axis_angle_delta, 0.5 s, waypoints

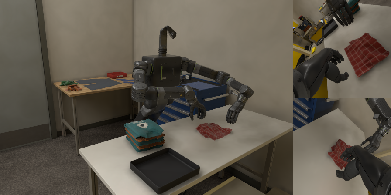R 406 -32 928, 0 0 -100, 3 100 0, 44, tips 15 17 124, 21 76 125, 4 77 125, -13 77 122, -28 78 110. L 545 179 906, 0 0 -100, -1 100 0, 43, tips 15 -18 124, 21 -76 125, 4 -77 125, -13 -77 122, -28 -79 109. Base. Camera 1322 -1121 1482, -77 57 -29, 59 81 2

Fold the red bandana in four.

right position: 0.0 -0.1 -0.1; gripper: 4.5; thumb: 0.0 0.0 0.0; index: 0.0 0.0 0.0; middle: 0.0 0.0 0.0; ring: 0.0 0.0 0.0; little: 0.0 0.0 0.0
left position: -2.1 -13.6 -6.2; rotation: 0.73 -0.65 -0.21 0.2; gripper: 4.5; thumb: 0.0 0.0 0.0; index: 0.0 -0.1 0.0; middle: 0.0 -0.1 0.0; ring: 0.0 0.0 0.0; little: 0.0 0.0 0.0
base: 0.0 0.0 0.0
